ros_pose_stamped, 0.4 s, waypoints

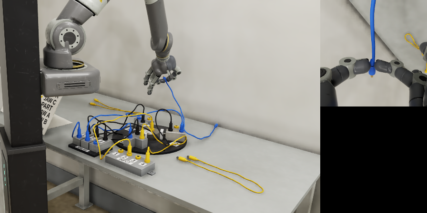R 603 246 215, 40 50 -77, -92 26 -30, 5, tips 0 -17 157, 30 91 178, 0 11 160, -30 91 178. Base. Camera -276 -1301 636, 46 84 -30, 88 -47 6
pose: {position: {x: 0.6033, y: 0.2463, z: 0.2152}, orientation: {x: -0.604, y: 0.721, z: 0.069, w: 0.333}}
gripper: {position: 0.0055}
thumb: {thumb_x: 0.0000, thumb_y: -0.0174, thumb_z: 0.1574}
index: {index_x: 0.0303, index_y: 0.0906, index_z: 0.1777}
middle: {middle_x: 0.0000, middle_y: 0.0114, middle_z: 0.1602}
ring: {ring_x: -0.0303, ring_y: 0.0908, ring_z: 0.1777}
base: {forward: 0.0000, left: 0.0000, turn_left: 0.000}

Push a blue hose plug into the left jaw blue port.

pose: {position: {x: 0.5471, y: 0.3149, z: 0.2180}, orientation: {x: -0.618, y: 0.755, z: 0.009, w: 0.219}}
gripper: {position: 0.0000}
thumb: {thumb_x: 0.0000, thumb_y: -0.0044, thumb_z: 0.1499}
index: {index_x: 0.0303, index_y: 0.0934, index_z: 0.1767}
middle: {middle_x: 0.0000, middle_y: -0.0102, middle_z: 0.1462}
ring: {ring_x: -0.0303, ring_y: 0.0936, ring_z: 0.1766}
